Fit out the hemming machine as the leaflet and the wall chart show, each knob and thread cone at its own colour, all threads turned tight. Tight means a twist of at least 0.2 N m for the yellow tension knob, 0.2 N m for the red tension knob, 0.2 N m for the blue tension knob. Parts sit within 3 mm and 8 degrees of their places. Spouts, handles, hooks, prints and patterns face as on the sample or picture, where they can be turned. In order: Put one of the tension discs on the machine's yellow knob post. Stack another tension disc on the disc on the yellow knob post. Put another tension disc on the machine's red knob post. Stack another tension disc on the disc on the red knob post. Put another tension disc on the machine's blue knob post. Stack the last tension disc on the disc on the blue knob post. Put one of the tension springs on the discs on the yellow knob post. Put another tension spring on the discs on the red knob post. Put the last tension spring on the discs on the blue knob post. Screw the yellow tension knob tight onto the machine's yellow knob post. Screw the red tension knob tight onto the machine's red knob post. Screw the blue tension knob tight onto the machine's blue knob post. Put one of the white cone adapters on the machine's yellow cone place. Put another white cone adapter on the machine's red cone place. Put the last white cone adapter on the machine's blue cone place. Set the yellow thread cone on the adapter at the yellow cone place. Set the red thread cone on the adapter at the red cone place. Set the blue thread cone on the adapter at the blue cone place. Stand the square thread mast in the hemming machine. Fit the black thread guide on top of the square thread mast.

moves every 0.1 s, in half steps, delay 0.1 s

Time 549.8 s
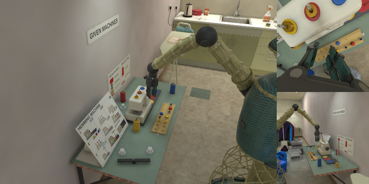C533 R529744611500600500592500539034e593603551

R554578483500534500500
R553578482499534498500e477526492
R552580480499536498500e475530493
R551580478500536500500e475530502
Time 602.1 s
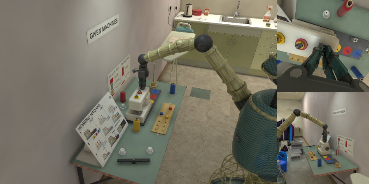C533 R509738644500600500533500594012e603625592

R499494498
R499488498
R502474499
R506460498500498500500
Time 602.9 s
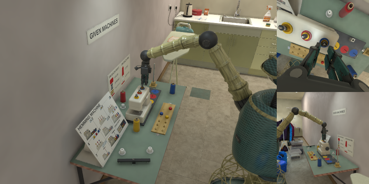C533 R517730642500600500514500599024e614618593

R587530465500442500500
R575552457502440499500
R563570458502438499500
R555578461500438500500
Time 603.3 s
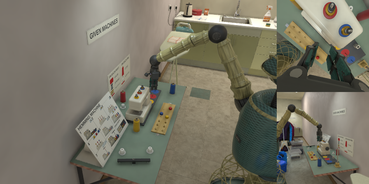C533 R534740634500600500469499595037e626612599

R551582463500438500500
R550584464500438500500
R548586464499440498500
R550584464499440498500
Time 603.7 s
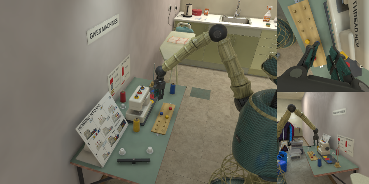C533 R545758626500600500429500571037e628614609

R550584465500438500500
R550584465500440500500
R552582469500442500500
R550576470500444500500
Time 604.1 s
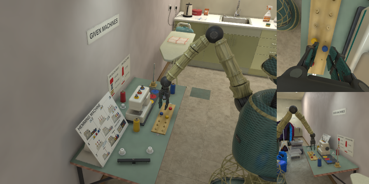C533 R556777618500600500405500532037e625620617

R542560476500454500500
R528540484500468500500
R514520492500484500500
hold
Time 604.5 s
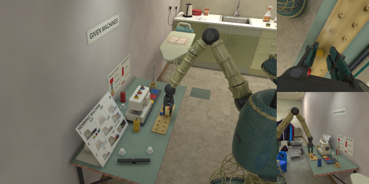C533 R562787615500600500400500507037e621623619

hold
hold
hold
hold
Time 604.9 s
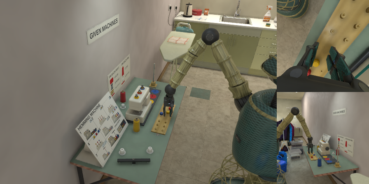C533 R562787615500600500400500507037e621623619

R506492515
R512486532
R517490554
R518498566
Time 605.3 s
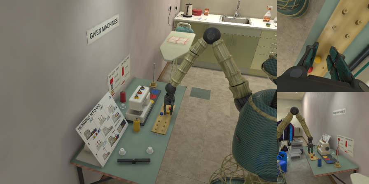C533 R564785621500600500400500507037e626623624

R511508556
R504512540
R500508520
R501502506
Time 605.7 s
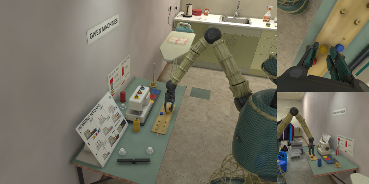C533 R566787631500600499400500507037e628626631

hold
hold
R501522497
R501542497
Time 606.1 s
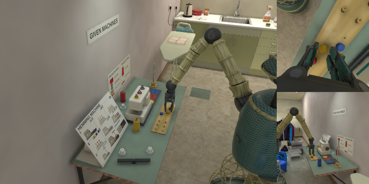C533 R566788631500600500400500507037e627626630

R501538497
R500516500501500502464
hold
R501498497
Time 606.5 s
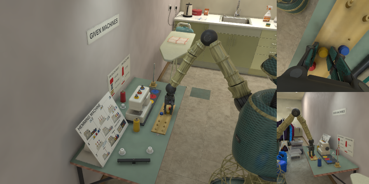C533 R566794631500600500400500507026e623629630

hold
R499496498
R499478498500498500500
R497454499500492500500
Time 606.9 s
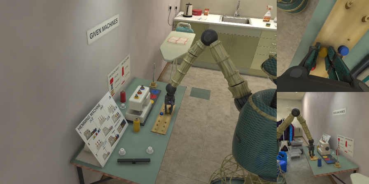C533 R566792630500600500400500507026e624628630

R487428495500472500500e555474511
R471412488500454500500e563478521
R454410478502444499500e554490529
R441416473502442499500e538504532
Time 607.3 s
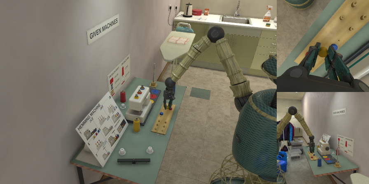C533 R560775628500600500403500477026e636623634

R432420473500442500500e520514531
R428424470499440498500
R426424469500440500500
R426428469500442500500
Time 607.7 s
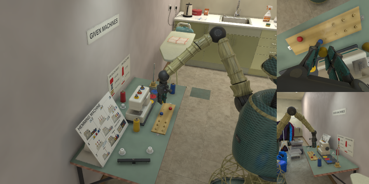C533 R544758622500600500422501437026e639627640

R424428470500442500500
R424428470500442500500
R424430470498442501500
R420432471499440503500
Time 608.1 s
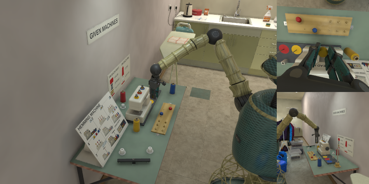C533 R528742616501600500457500410026e633632642

R416436473501440502500
R415442473500444500500
R409456476500452500500
R410474482501464502500
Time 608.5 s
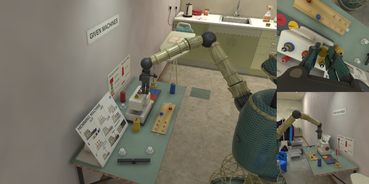C533 R509730611501600500497500400026e621637639

R426498490501480502500
R450514495
R475512498
R492504497499500503500
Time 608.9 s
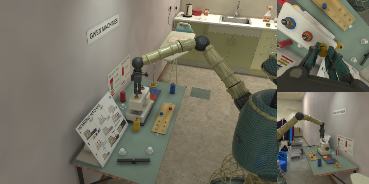C533 R497730610501600500506500400026e611641634

hold
R502500499500500500500
hold
R500504500
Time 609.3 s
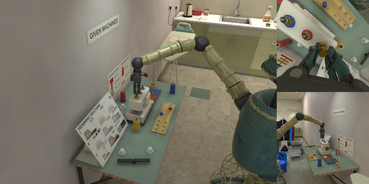C533 R497731609500600500506500400026e611641634

R499508503
R499510503
R501512502
R502512499
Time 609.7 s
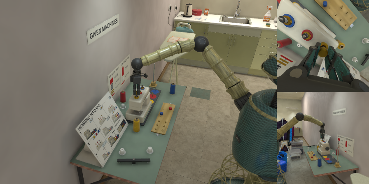C533 R497732610500600500506500400026e611642634

R502516499500508500500
R500510500500546500500
R500508500500588500500
R500508500500608500500
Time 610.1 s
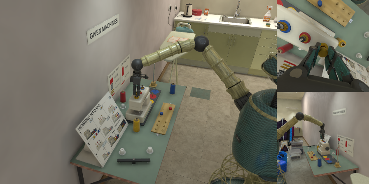C533 R497734610500600500473500404026e610639630

R500508500500612500500
R501508502499612498500
R500508500499612498500
R500508500500612500500
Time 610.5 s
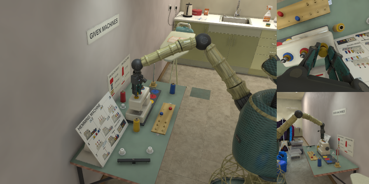C533 R497734610500600500411500455026e609632618

R500508500500612500500
R501508502499612498500
R501508502499612498500
R500508500500612500500
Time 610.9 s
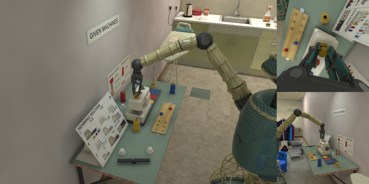C533 R497733610500600500406500535026e607626603

R500508500499612498500
R500508500499612498500
R501508502499610498500
R501508502499612498500
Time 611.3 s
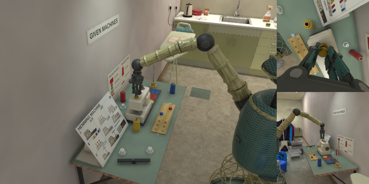C533 R497733610499600500463500593026e604623587

R500508500499612498500
R498508501499612498500
R499508503497612499500
R499508503497612499500
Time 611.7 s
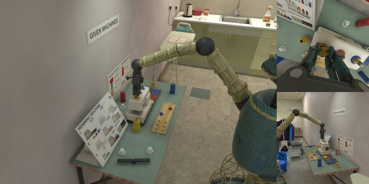C533 R497733610500600500544500590026e600625571

R501508502500612500500
R501508502500612500500
R499508503500612500500e473532427
R501508502500612500500e474536429
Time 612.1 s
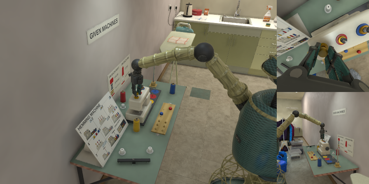C533 R497733610500600500596500529026e595630556

R501508502500612500500e474538435
R501508502499612498500e474538439
R501508502499612498500e474540444
R501508502499612498500
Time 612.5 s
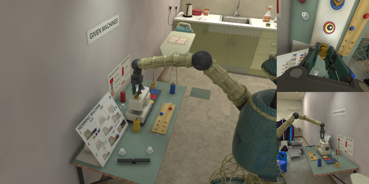C533 R497733610499600500586500448026e590637542

R501508502499612498500
R501508502499612498500
R501508502499612498500e476546460
R501508502497612499500e476548465
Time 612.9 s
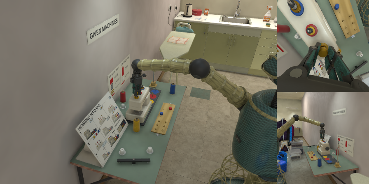C533 R497733610499600501519501402026e586646533

R501508502497604499500e478542470
R501508502497566499500
hold
hold
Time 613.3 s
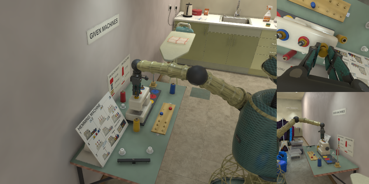C533 R497733610500600501471500404026e584651528

hold
R501504502500502500512
R501502502
R500500500497500499500
R501496497497492499500
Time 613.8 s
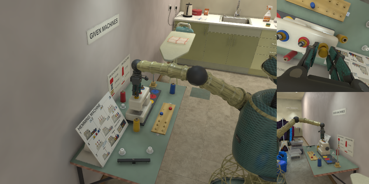C533 R497734610500600501470501405038e584651529

R499496498500454500500
R499500498501414502500
R501500497501396502500e517466530
R502498499500394500500
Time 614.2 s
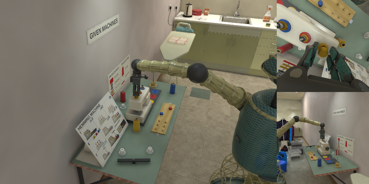C533 R497734610500600500513500401038e586645533

R499498498502394499500
R500498500501392502500
R503498501501392502500e519462544
R503498501500394500500
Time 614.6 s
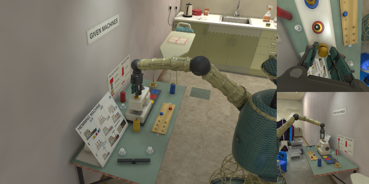C533 R497733610500600500581500441038e590637543

R500500500500394500500
R500500500500392500500
R500498500500392500500
R500498500501394502500
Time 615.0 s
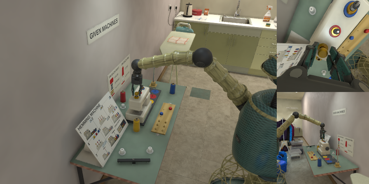C533 R497734610500600500598500517038e595630555

R500500500501394502500e521476559
R502500499500392500500
R501498497502392499500
R500498500500394500500
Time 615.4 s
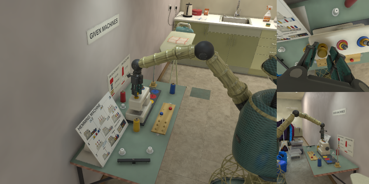C533 R497734610500600500555500583038e599625569

R500498500500394500500
R500500500501394502500
R501500497501392502500
R502498499500392500500
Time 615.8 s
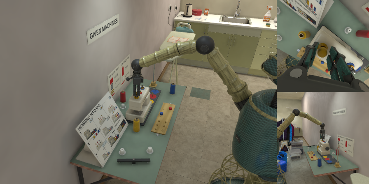C533 R497734610500600500478500598038e604624586

R500500500500394500500
R500500500500394500500
R500500500500394500500e513512566
R502498499500394500500
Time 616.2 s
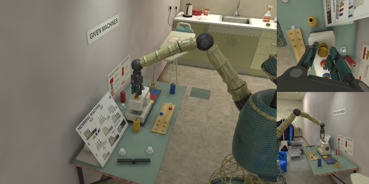C533 R497734610500600500414500552038e607626602

R501500497500392500500
R499500498501400502500
R500500500501438502500
R502498499500478500500
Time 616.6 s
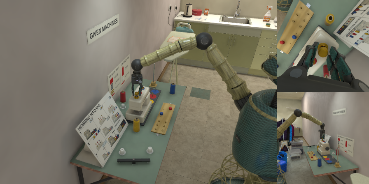C533 R497734610500600500402500480038e609630614

hold
R501500497500502500462
hold
R500500500
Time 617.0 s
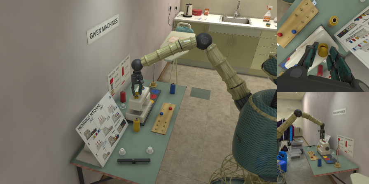C533 R497734610500600500403500476031e609630614

hold
R502500499500508500500
R502500499500546500500
R500500500500586500500
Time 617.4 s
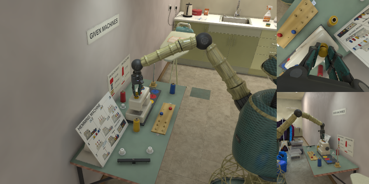C533 R497734610500600500401500483026e608629611

R500500500500606500500
R500500500500612500500
R500500500499612498500
R500500500499610498500
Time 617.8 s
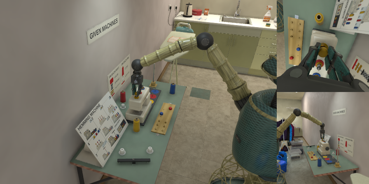C533 R497734610500600500418500558026e606625596

R500500500499610498500
R500500500499612498500
R500500500499610498500
R498500501499610498500
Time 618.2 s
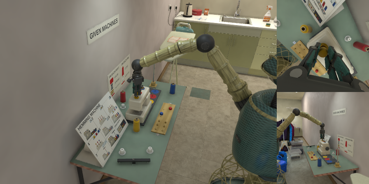C533 R497734610500600500488500599026e602624579

R499500503497610499500
R499500503498610501500e478516423
R499500503500610500500
R499500503500612500500
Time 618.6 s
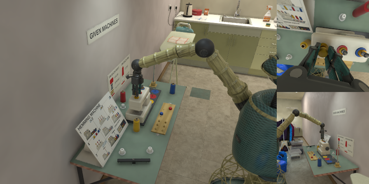C533 R497734610500600500565500576026e597627563

R499500503500610500500
R501500502500610500500
R501500502500610500500
R501500502500610500500
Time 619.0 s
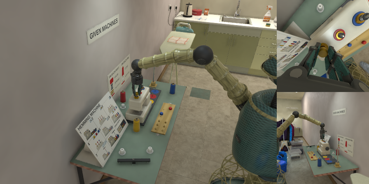C533 R497734610500600500600500503026e593633549

R501498502500610500500e475540441
R501498502499610498500
R501498502499610498500
R501498502499612498500
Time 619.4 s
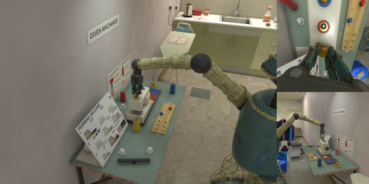C533 R497734610499600500570500428026e589641538

R501498502499612498500e476546458
R501500502499610498500
R501500502499610498500
R501498502497602499500
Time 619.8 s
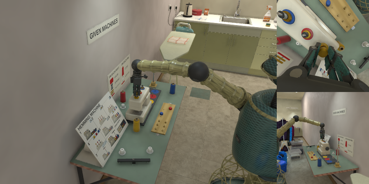C533 R497734610499600501494501400026e584650529

R501498502497564499500e487526486
hold
hold
hold
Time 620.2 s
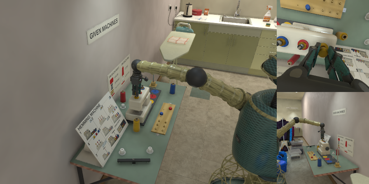C533 R497734610500600501456501410026e583653527

R501498502498500501512
hold
R502500499
hold
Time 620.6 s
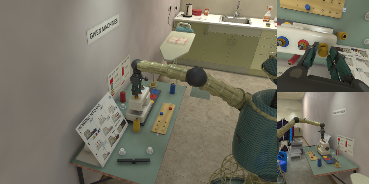C533 R497733610499600500456500410038e583653527

R502500499499474498500
R500498500502432499500
R501498502500400500500
R502498499500390500500e516462532
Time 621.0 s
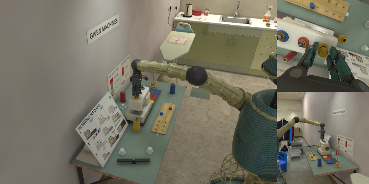C533 R497734610500600500488500401038e585648531

R500500500501390502500
R498500496501390502500
R502498499500390500500
R503498501502390499500e519464544
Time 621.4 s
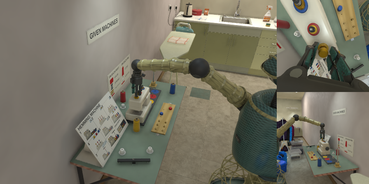C533 R497734610500600500566500424038e589639540

R500498500501390502500
R499498498501390502500
R503498501500390500500e521468554
R503500501500390500500
